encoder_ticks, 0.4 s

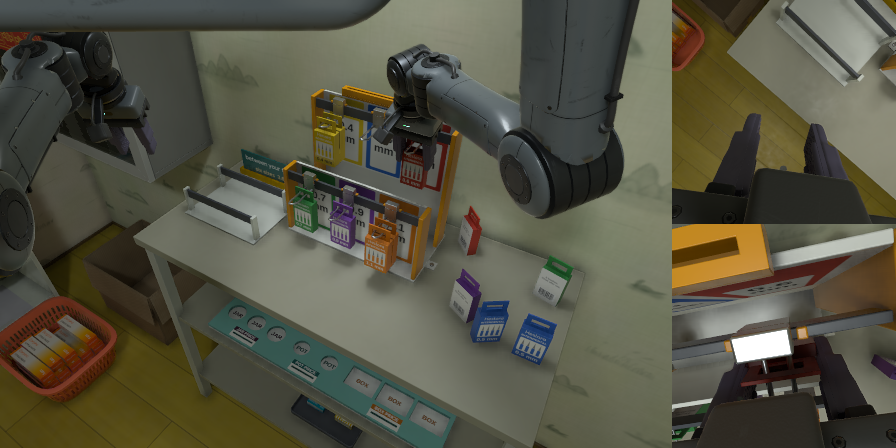R joints -3 15 -16 96 -6 -78 57, 443 -249 247, 23 -14 -96, -52 -85 0, 51. L joints -22 -4 11 121 -23 -78 12, 366 271 322, 34 0 -94, 0 -100 0, 40. Torso joints 737. Base. Camera -356 -109 753, 76 2 -65, 2 -100 -1
2011,2222,1861,3140,1976,1161,2695,51,1796,2002,2175,3428,1783,1158,2183,40,737,0,0,2048

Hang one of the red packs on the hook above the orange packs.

2011,2222,1861,3140,1976,1161,2695,68,1796,2002,2175,3428,1783,1158,2183,40,737,0,0,2048
